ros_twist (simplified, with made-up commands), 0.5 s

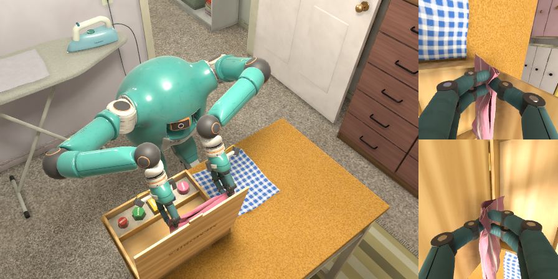R 561 -300 188, 45 0 -89, -89 2 -45, 0, tips 0 -9 143, 12 7 145, -12 7 145. L 569 -101 185, 46 -1 -89, 89 -1 46, 0, tips 0 10 144, 12 -6 146, -12 -5 145. Base. Camera 1049 -521 1136, -54 39 -74, 59 81 0

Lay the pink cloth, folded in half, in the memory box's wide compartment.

right_twist: {linear: {x: 0.011, y: -0.152, z: -0.098}, angular: {x: 0.00, y: -0.13, z: -0.01}}
right_gripper: {position: 0.000}
right_thumb: {thumb_x: 0.000, thumb_y: 0.003, thumb_z: -0.001}
right_index: {index_x: 0.000, index_y: 0.000, index_z: 0.000}
right_middle: {middle_x: 0.000, middle_y: -0.003, middle_z: -0.001}
left_twist: {linear: {x: 0.011, y: -0.153, z: -0.096}, angular: {x: 0.00, y: -0.12, z: -0.01}}
left_gripper: {position: 0.000}
left_thumb: {thumb_x: 0.000, thumb_y: 0.000, thumb_z: 0.000}
left_index: {index_x: 0.000, index_y: 0.000, index_z: 0.000}
left_middle: {middle_x: 0.000, middle_y: 0.000, middle_z: 0.000}
cmd_vel: {linear: {x: 0.000, y: 0.000}, angular: {z: 0.000}}
